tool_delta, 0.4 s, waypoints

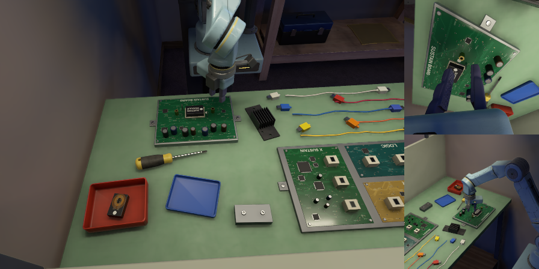R 40 478 500, 0 100 0, 67 0 -74, 29. Camera 570, -2 79 61, 100 3 0

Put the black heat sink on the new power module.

R578589504500500428534
